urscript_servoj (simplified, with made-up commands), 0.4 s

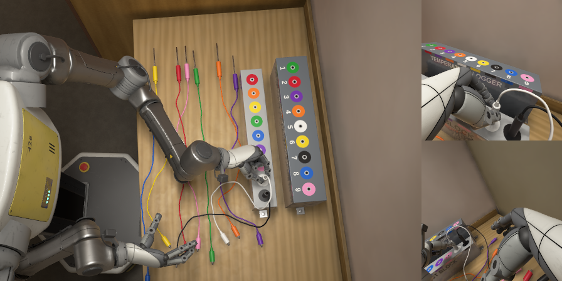R joints -29 9 -36 139 -28 -46 90, 407 -113 213, 54 67 -50, 78 -63 0, 104, tips 9 -10 133, 25 112 135, 7 113 135, -11 113 131. L joints 23 19 -52 97 -23 -69 126, 657 56 133, 53 -47 -71, -70 -72 -5, 1, tips 17 -39 135, 18 -63 135, 7 -49 67, -11 -47 60. Torso joints 856. Base. Camera 512 -169 1460, -1 24 -97, 100 2 -1
right: servoj([-0.5129, 0.1567, -0.6360, 2.4234, -0.4845, -0.7972, 1.5787])
right: rq_move(0)
right: set_thumb([0.009, -0.010, 0.133])
right: set_index([0.025, 0.112, 0.135])
right: set_middle([0.007, 0.113, 0.135])
right: set_ring([-0.011, 0.113, 0.131])
left: servoj([0.3928, 0.3326, -0.8992, 1.6950, -0.4065, -1.2081, 2.2061])
left: rq_move(253)
left: set_thumb([0.017, -0.039, 0.135])
left: set_index([0.018, -0.063, 0.135])
left: set_middle([0.007, -0.049, 0.067])
left: set_ring([-0.011, -0.047, 0.060])
set_torso([0.856])
set_base([0.000, 0.000, 0.0000])

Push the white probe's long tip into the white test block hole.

right: servoj([-0.5084, 0.1567, -0.6352, 2.4232, -0.4821, -0.8021, 1.5785])
left: servoj([0.3905, 0.3280, -0.8996, 1.6709, -0.4046, -1.1917, 2.2114])
left: rq_move(255)
left: set_thumb([0.023, -0.071, 0.120])
left: set_index([0.024, -0.034, 0.120])
left: set_ring([-0.011, -0.046, 0.060])
set_base([0.000, 0.000, 0.0002])
